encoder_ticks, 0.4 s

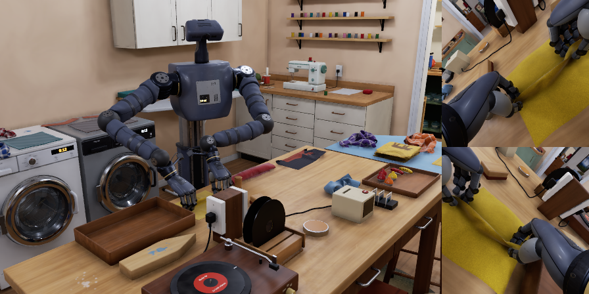R joints 50 61 -74 91 76 -34 -3, 543 -298 15, -3 5 -100, 86 51 0, 10, tips 15 33 125, 21 58 125, 4 59 125, -12 54 122, -28 58 110. L joints 57 -5 -93 79 20 -86 100, 486 -142 15, 1 -6 -100, -99 -15 0, 10, tips 15 -32 124, 21 -55 126, 4 -60 125, -13 -52 122, -28 -61 110. Torso joints 785. Base. Camera 1945 -843 734, -85 42 -30, 45 89 -2
2616,2746,1205,3083,2915,1663,2014,10,15,33,125,21,58,125,4,59,125,-12,54,122,-28,58,110,2700,1989,993,2949,2281,1068,3183,10,15,-32,124,21,-55,126,4,-60,125,-13,-52,122,-28,-61,110,785,0,0,2048

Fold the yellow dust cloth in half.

2615,2743,1204,3076,2919,1664,2009,0,15,40,124,21,51,125,4,52,125,-12,47,122,-27,49,109,2698,1989,992,2944,2282,1071,3182,0,15,-41,125,21,-47,125,4,-54,126,-13,-47,121,-28,-51,109,784,0,0,2048
